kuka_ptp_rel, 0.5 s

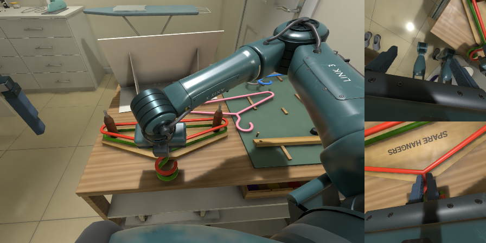R joints 99 31 -104 126 -107 89 119, 389 -109 59, 33 -15 -93, -39 -92 1, 8. L joints 122 44 -95 111 118 -98 68, 380 165 239, 0 0 -100, 0 -100 0, 110. Torso joints 258. Base. Head -24 43. Camera 105 -34 431, 67 -30 -68, -41 -91 0

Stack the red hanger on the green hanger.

R: PTP_REL {A1 -2.21, A2 -0.37, A3 -1.73, A4 -0.51, A5 -3.09, A6 -1.11, A7 0.72}
R: GRIP(0.0)
L: PTP_REL {A1 -0.03, A2 -0.04, A3 -0.01, A4 -0.09, A5 -0.01, A6 -0.01, A7 -0.05}
